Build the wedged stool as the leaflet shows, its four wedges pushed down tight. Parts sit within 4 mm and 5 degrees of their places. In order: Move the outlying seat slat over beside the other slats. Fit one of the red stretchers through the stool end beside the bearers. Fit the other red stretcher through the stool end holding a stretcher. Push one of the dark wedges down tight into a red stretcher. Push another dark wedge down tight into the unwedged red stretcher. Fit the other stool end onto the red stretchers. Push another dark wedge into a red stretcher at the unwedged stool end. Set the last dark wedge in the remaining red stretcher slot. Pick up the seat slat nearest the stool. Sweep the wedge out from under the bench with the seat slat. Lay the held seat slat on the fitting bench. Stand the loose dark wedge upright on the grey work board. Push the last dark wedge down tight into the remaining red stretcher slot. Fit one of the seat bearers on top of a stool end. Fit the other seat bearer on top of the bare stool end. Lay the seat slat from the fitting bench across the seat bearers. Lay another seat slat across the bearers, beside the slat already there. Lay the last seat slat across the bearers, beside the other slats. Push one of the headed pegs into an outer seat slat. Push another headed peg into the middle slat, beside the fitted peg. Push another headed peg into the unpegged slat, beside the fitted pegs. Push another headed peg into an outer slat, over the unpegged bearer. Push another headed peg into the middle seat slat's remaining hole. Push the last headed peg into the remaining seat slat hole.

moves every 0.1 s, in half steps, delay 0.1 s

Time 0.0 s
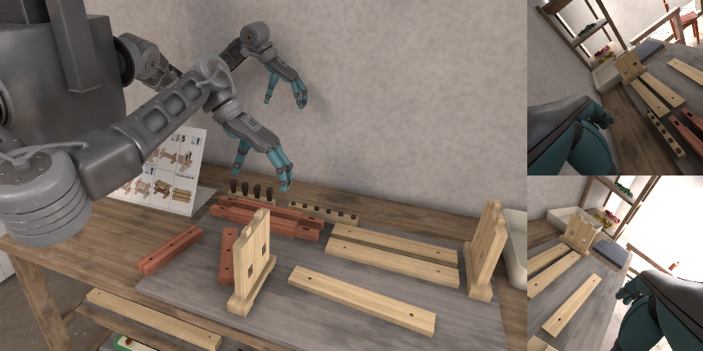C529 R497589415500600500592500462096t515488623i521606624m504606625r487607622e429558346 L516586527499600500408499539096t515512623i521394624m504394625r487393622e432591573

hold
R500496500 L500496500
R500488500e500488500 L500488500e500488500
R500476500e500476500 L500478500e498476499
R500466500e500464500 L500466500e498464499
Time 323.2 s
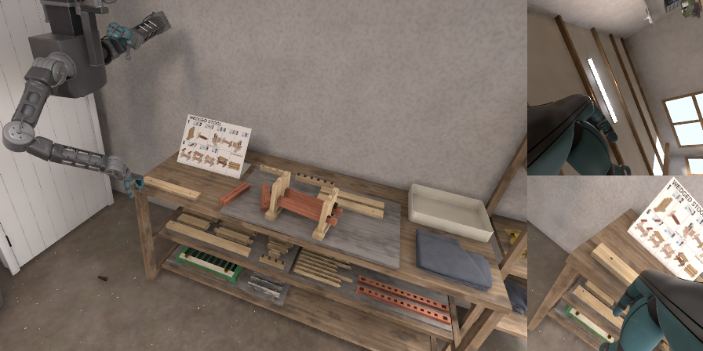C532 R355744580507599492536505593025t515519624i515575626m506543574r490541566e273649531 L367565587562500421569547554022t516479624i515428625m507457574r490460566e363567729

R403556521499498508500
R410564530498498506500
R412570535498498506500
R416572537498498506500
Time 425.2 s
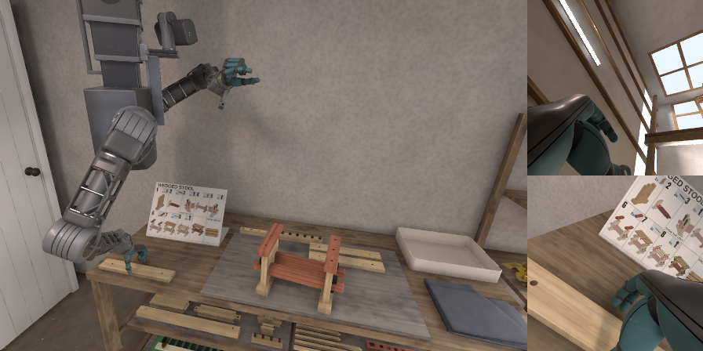C520 R364705500500600501522499598070t515504625i524589625m506589626r490540566e379607401 L491501468588500453541547578022t516479624i515428625m507457574r490460566e429503595

R500526500
R500518500
R498508499
hold
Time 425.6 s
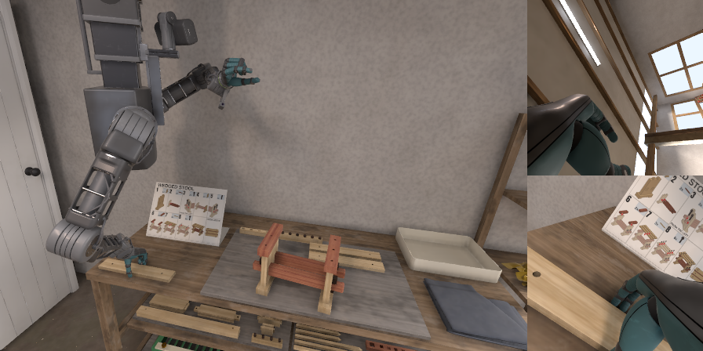C520 R364709500500600501522499598070t515504625i524589625m506589626r490540566e379608403 L491501468588500453541547578022t516479624i515428625m507457574r490460566e429503595

hold
Rt500504500i500495500m500495500
R500500500
Rt500504500i500495500m500495500
Rt500504500i500495500m500495500
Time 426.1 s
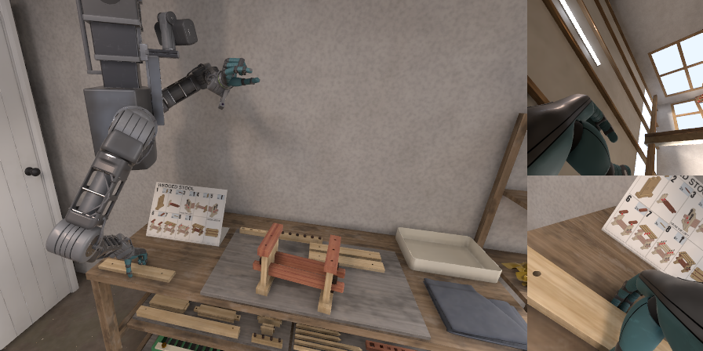C520 R364709500500600501522499598062t515507625i524585625m506585626r490540566e379608403 L491501468588500453541547578022t516479624i515428625m507457574r490460566e429503595

Rt500504500i500495500m500495500
Rt500504500i500495500m500495500
Rt500504500i500501500m500494500
Ri500498500m500498499
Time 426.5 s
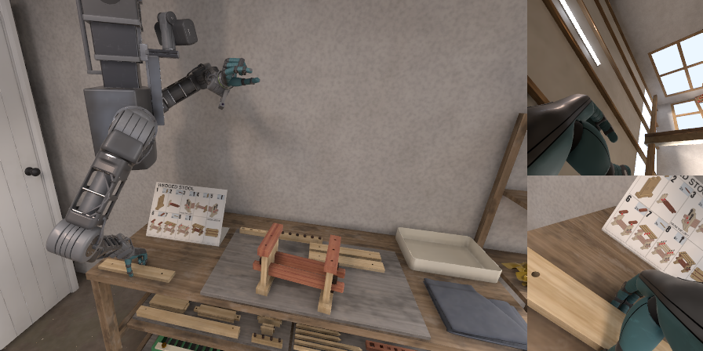C520 R364709500500600501522499598056t515510625i524581625m506580626r490540566e379608403 L491501468588500453541547578022t516479624i515428625m507457574r490460566e429503595

Rt500511499i499495500m500495499r500500497
Rt501519498i499491499m500492498
Ri499491499m500491498r500500497
Rt501520497i499489498m500489497r500500497
Ri499489499r500500497
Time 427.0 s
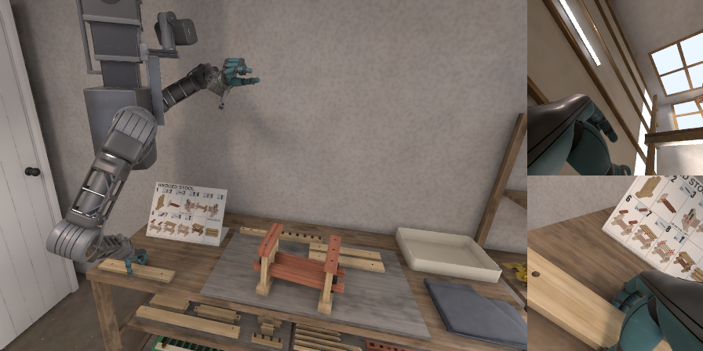C520 R364709500500600501522499598053t515512625i523580625m507580625r490540563e379608403 L491501468588500453541547578022t516479624i515428625m507457574r490460566e429503595

Rr500500497
Rm499490498r500500497
hold
Rr500501497
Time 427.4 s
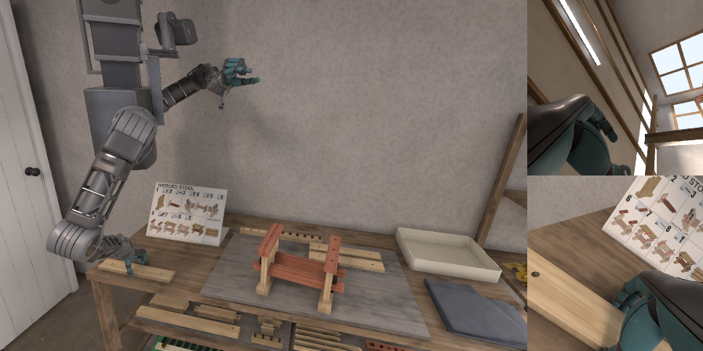C520 R364709500500600501522499598053t515512624i523580625m506580625r490540559e379608403 L491501468588500453541547578022t516479624i515428625m507457574r490460566e429503595

R500498500
R500496500
R500494500i500490499r500501499
hold
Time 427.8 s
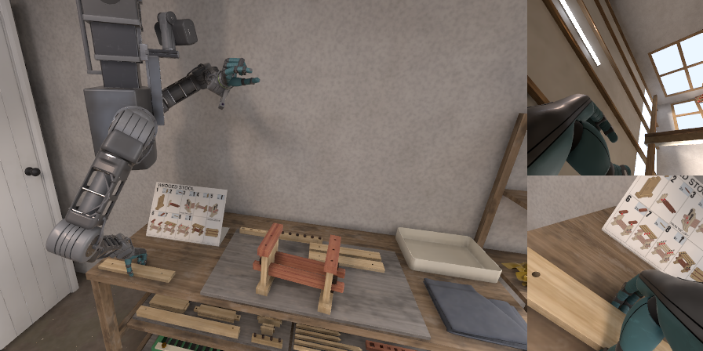C520 R364708500500600501522499598053t515512624i523580626m506580625r490541557e379608403 L491501468588500453541547578022t516479624i515428625m507457574r490460566e429503595

R499494502
R499488502r500501499
R500480500
R500470500
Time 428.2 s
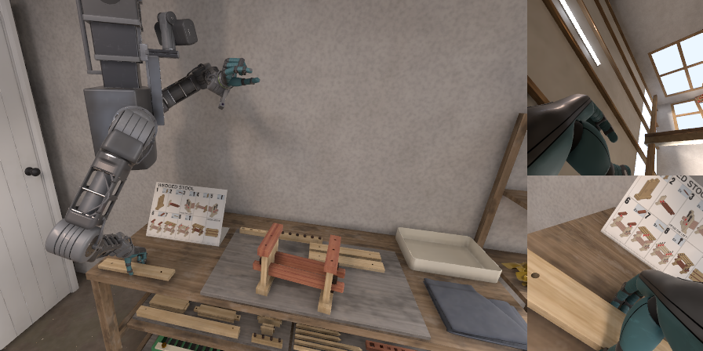C520 R364706500500600501522499598053t515512624i524580626m506580625r490543556e379607402 L491501468588500453541547578022t516479624i515428625m507457574r490460566e429503595

R500460500
R500456500
R500460500
R499472502
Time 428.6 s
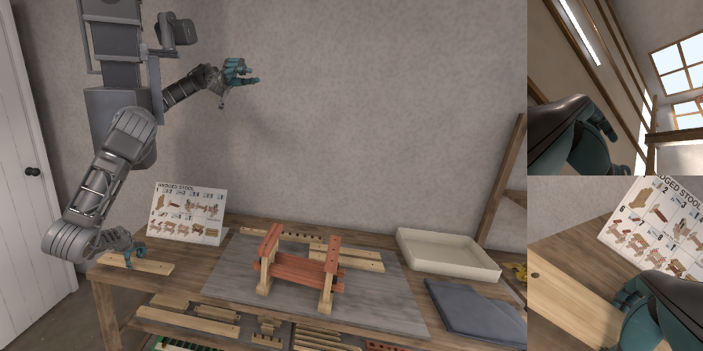C520 R364698500500600501522499598053t515512624i524580626m506580625r490543555e380605398 L491501468588500453541547578022t516479624i515428625m507457574r490460566e429503595

hold
R500496500
hold
hold
R521488501
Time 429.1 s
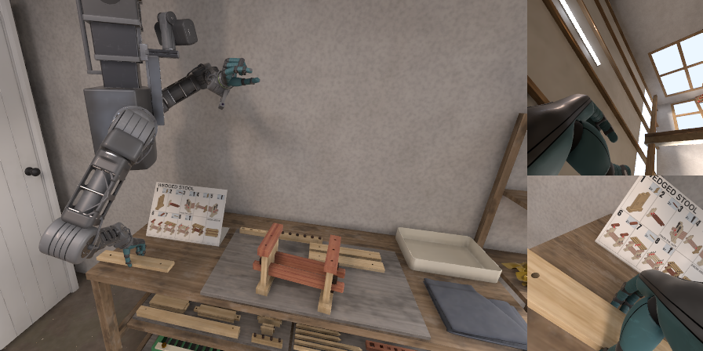C520 R364696500500600501522499598053t515512624i524580626m506580625r490543555e380605398 L491501468588500453541547578022t516479624i515428625m507457574r490460566e429503595

R547472500500502500500
R573458500
R585450498500502500500e563498473
R593444498
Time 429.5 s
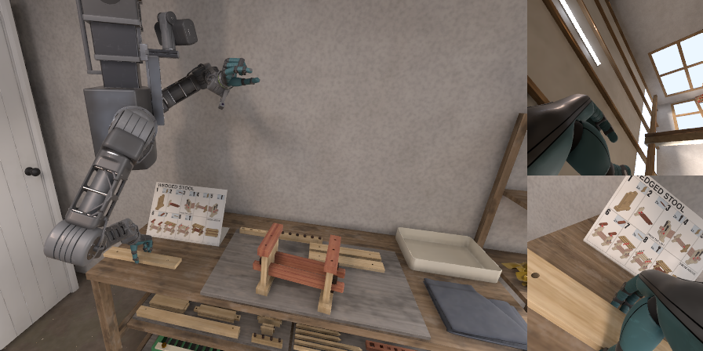C520 R377689500500600501523499597053t515512624i524580626m506580625r490543555e389604393 L491501468589500453541547578022t516479624i515428625m507457574r490460566e429503595

R597442498500502500500
R596442500
R599442499500502500500
R600442498
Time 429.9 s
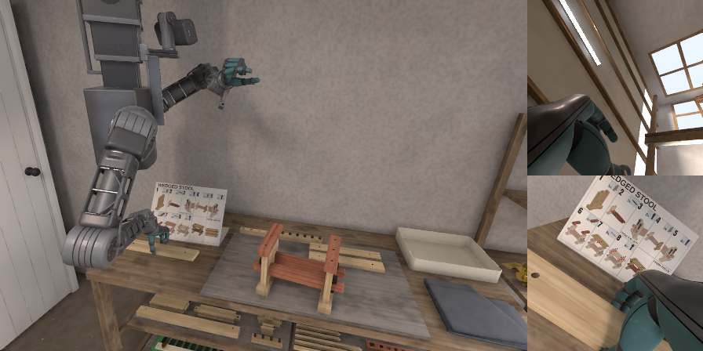C520 R397677499499600501524499597053t515512624i524580626m506580625r490543555e403602388 L491501468589500453541547578022t516479624i515428625m507457574r490460566e429503595

R599440499500502500500
R599442502
R598442504499502502500
R601444508
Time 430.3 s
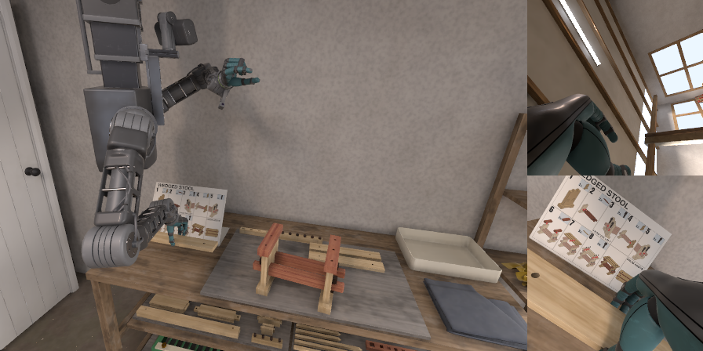C520 R418664499499600500525500597053t515512624i524580626m506580625r490543555e417599386 L491501468589500453541547578022t516479624i515428625m507457574r490460566e429503595

R600446509500502500500e570486505
R601446510e567482506
R602446506500504500500e562478505
R599444502
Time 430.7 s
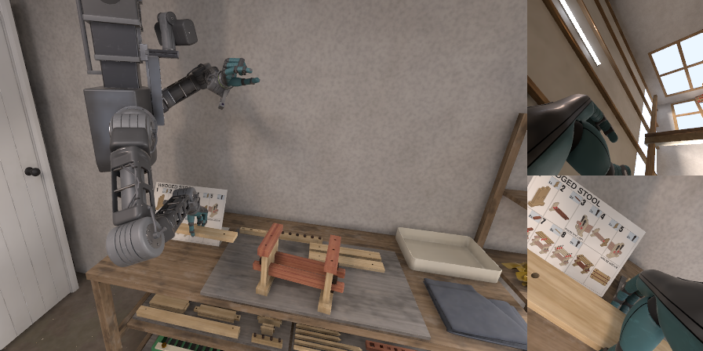C520 R439653501499600500526500597053t515512624i524580626m506580625r490543555e431595387 L491501468589500453541547578022t516479624i515428625m507457574r490460566e429503595

R598444497
R601446489500502500500
R603454485
R607470486500502500500
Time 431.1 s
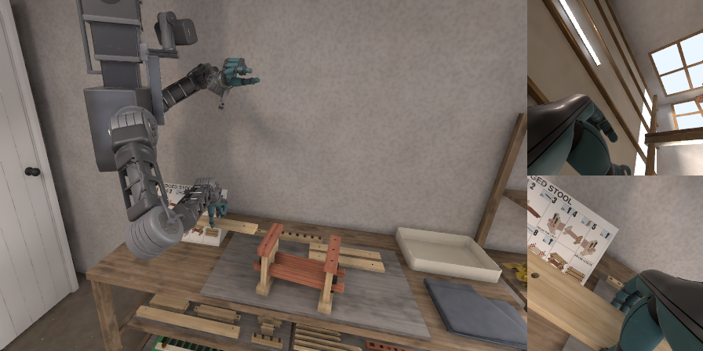C520 R460643499498600500527500596053t515512624i524580626m506580625r490543555e441588386 L491501468589500453541547578022t516479624i515428625m507457574r490460566e429503595

R611486488500502500500
R613496492500504500500
R613498496
R613500499500502500500
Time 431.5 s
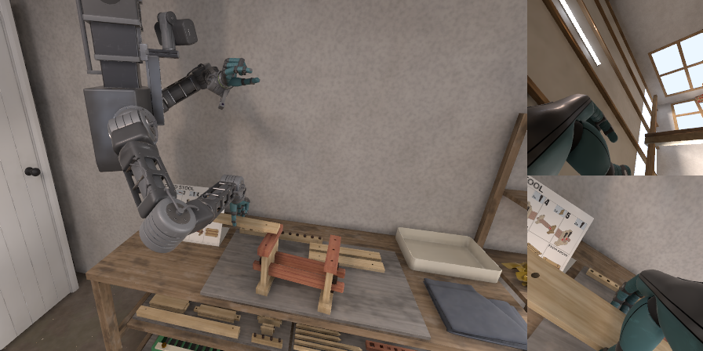C520 R483641497498600500529501596053t515512624i524580626m506580625r490543555e448586389 L491501468589500453541547578022t516479624i515428625m507457574r490460566e429503595

R614500497
R613498496498502499500
R613498496
R613498496500504500500
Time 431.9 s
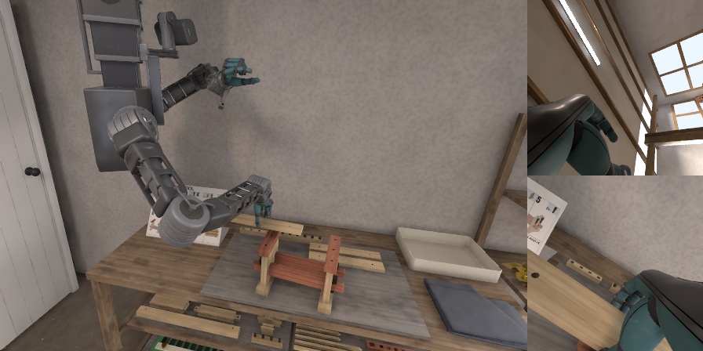C520 R507641497498600499529501596053t515512624i524580626m506580625r490543555e456587397 L491501468589500454541547578022t516479624i515428625m507457574r490460566e429503595

R614498497
R613500496
R611500498498502499500
R607498497
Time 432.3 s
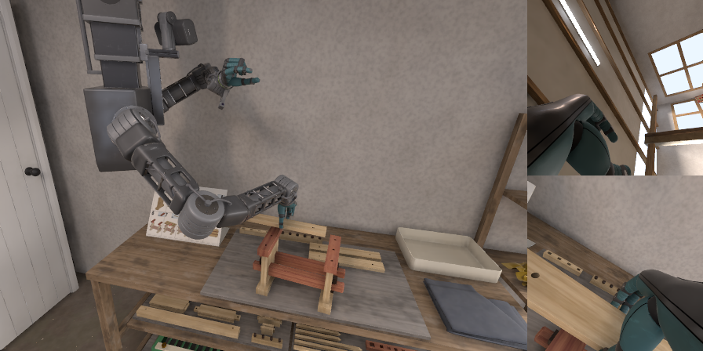C520 R530641496497600499531501595053t515512624i524580626m506580625r490543555e464588409 L491501468589500454541547578022t516479624i515428625m507457574r490460566e429503595

R600498498500502500500
R579508497500502500500
R556518497
R527530498
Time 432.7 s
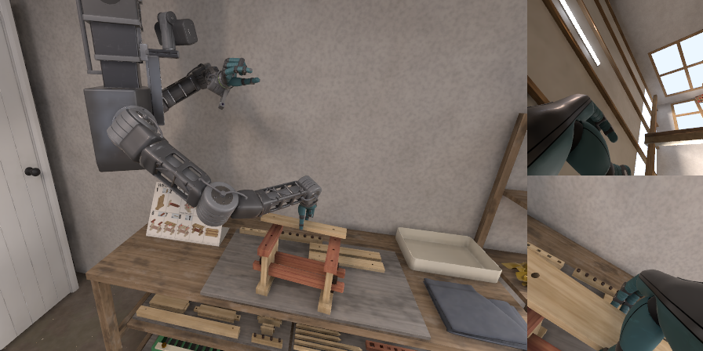C520 R547643496497600499531502595053t515512624i524580626m506580625r490543555e471586422 L491501468589500454541547578022t516479624i515428625m507457574r490460566e429503595

R510534499
R500524500
hold
hold
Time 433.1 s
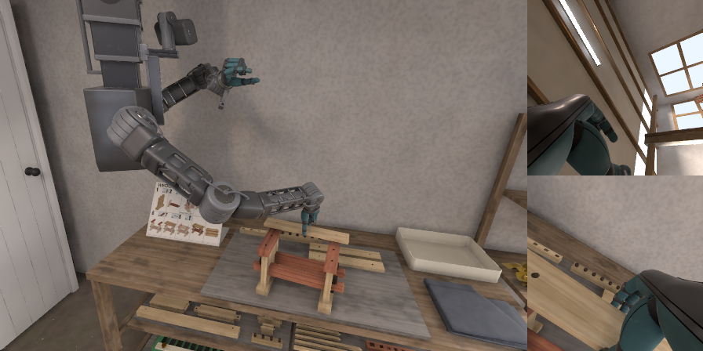C520 R548648496497600499532502595053t515512624i524580626m506580625r490543555e471587424 L491501468588500453541547578022t516479624i515428625m507457574r490460566e429503595

R498504499
R498510499501500498500
R498512499
R500508500
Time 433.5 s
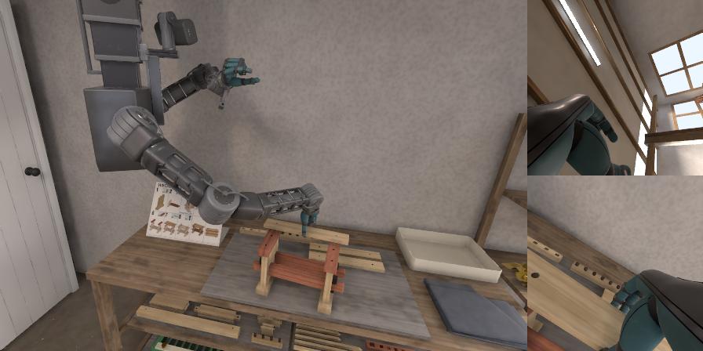C520 R548650496498600500532501595053t515512624i524580626m506580625r490543555e470588424 L491501468588500453541547578022t516479624i515428625m507457574r490460566e429503595

hold
R500502500t501515498i499492499m500493499
Rt500505500i500497500m500498500
Rt500499500i500501500m500501500
Rt500497500i500503500m500503500
Rt500496500i500505500m500505500
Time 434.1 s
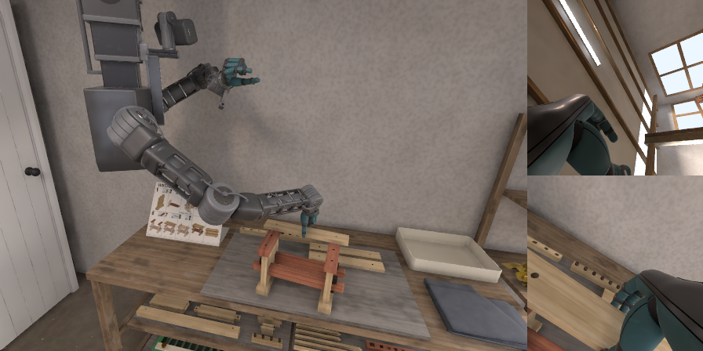C520 R548650496498600500532501595056t515510624i524581626m506581625r490543555e470588424 L491501468589500453541547578022t516479624i515428625m507457574r490460566e429503595

Rt500495500i500508500m500507500r500498505
Rt500497500i500505500m500505500r500499505
Rt500499500r500499505
R500498500r500499506
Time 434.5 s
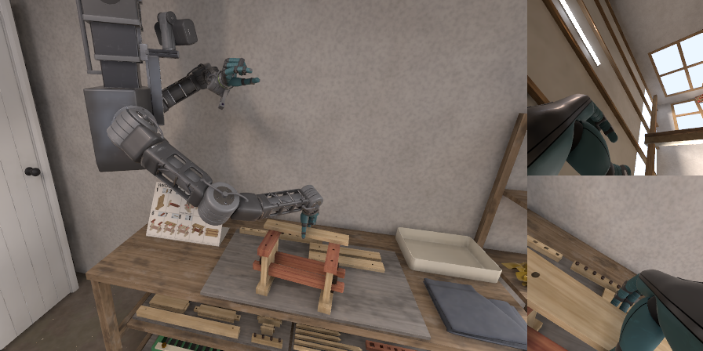C520 R548650496498600500532501595067t515506624i524588626m506587625r490541560e470588424 L491501468588500453541547578022t516479624i515428625m507457574r490460566e429503595

R500490500
R500478500r500499504
R500472500
R501470498r500500501
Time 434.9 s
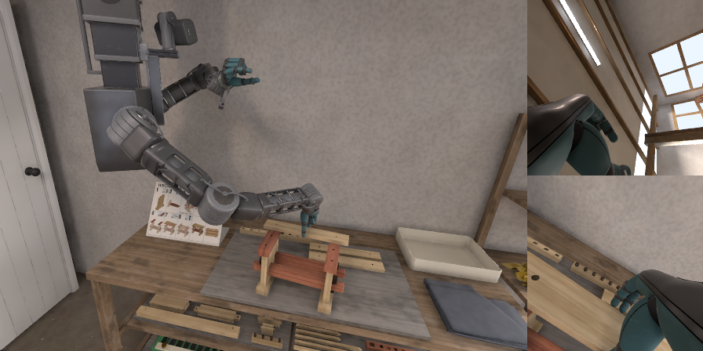C520 R548647496498600500532501595066t515506624i524588626m506588625r490540565e470588423 L491501468588500453541547578022t516479624i515428625m507457574r490460566e429503595

R500466500
R500464500e507484488
R500476500
hold
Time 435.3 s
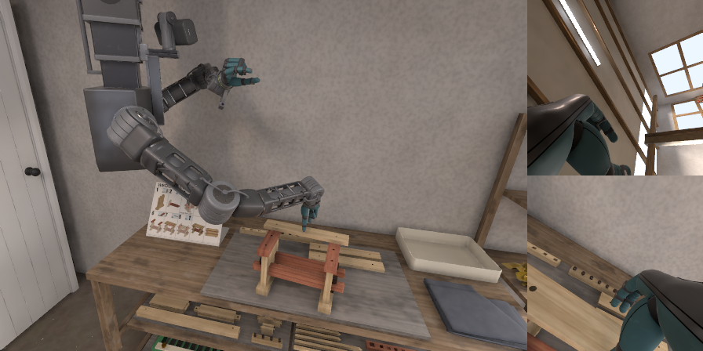C520 R548640496498600499532501595066t515506624i524588626m506588625r490540566e471585421 L491501468588500453541547578022t516479624i515428625m507457574r490460566e429503595

hold
hold
hold
R502494501e500492500 L500492500e500492500
R500480500e500480500 L500480500e500480500
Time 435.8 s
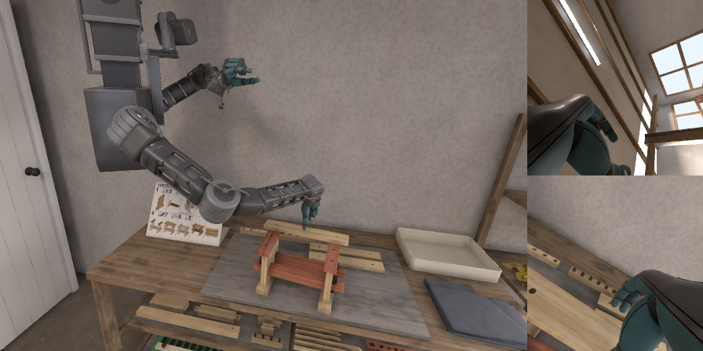C520 R548640496498600500532501595066t515506624i524588626m506588625r490540566e471585421 L491501468588500453541547578022t516479624i515428625m507457574r490460566e429502595

R502464501e500466500 L500466500e500466500
R500454500e500458500 L500456500e500458500
R500446500e501452498 L500446500e498452499
R500448500e501452498 L500446500e498450499
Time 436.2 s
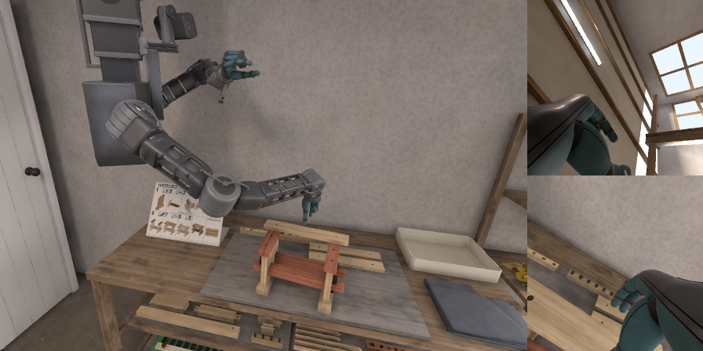C520 R548632496498600500532501595066t515506624i524588626m506588625r490540566e471576420 L491493468588500453541547578022t516479624i515428625m507457574r490460566e429494595

R500454500e500454500 L500452500e498454499
R499458502e500458500 L500458500e500458500
R500460500e500460500 L500458500e500460500
R500460500e500460500 L500458500e500460500
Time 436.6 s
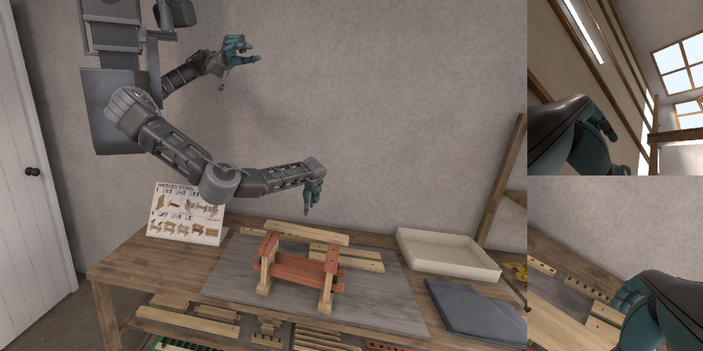C520 R548622496498600500532501595066t515506624i524588626m506588625r490540566e472567420 L491483468588500453541547578022t516479624i515428625m507457574r490460566e428484595

R500460500e500460500 L500460500e500460500
R500462500e500460500 L502462501e500460500
R500462500e500460500 L502462501e500460500
R500462500e500460500 L500462500e502460501
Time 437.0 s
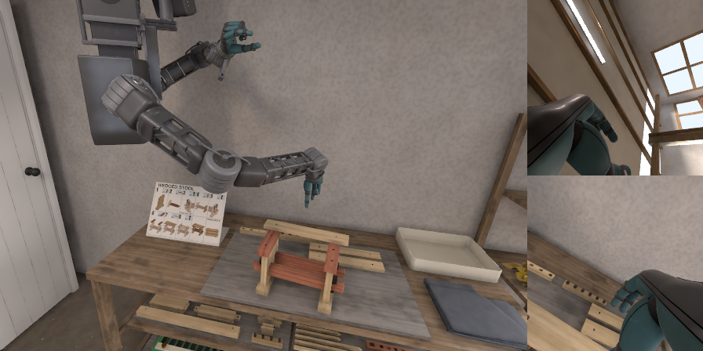C520 R548614496498600500532501595066t515506624i524588626m506588625r490540566e472559420 L491475468588500453541547578022t516479624i515428625m507457574r490460566e428476595

R500462500e499460502 L500462500e502460501
R500468500e498462503 L500468500e504462500
R500480500e499472502 L500480500e504474500
hold
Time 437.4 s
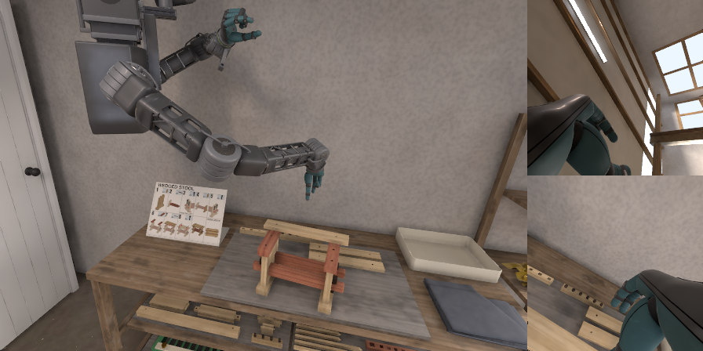C520 R548606496498600500532501595066t515506624i524588626m506588625r490540566e471551421 L491467468589500453541547578022t516479624i515428625m507457574r490460566e429469595

hold
hold
hold
hold
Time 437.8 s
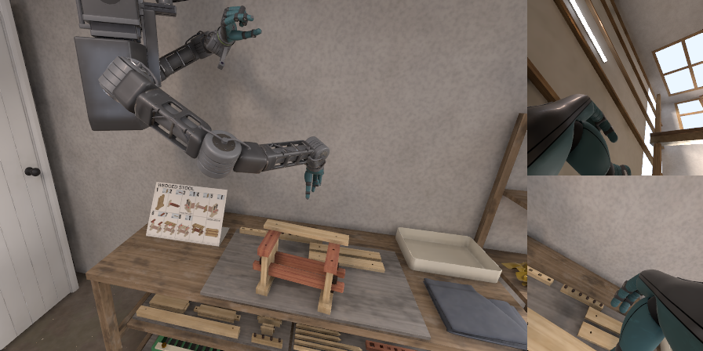C520 R548606496498600500532501595066t515506624i524588626m506588625r490540566e471551421 L491467468588500453541547578022t516479624i515428625m507457574r490460566e429469595

R478504494
R453508485
R428516475
R414518471
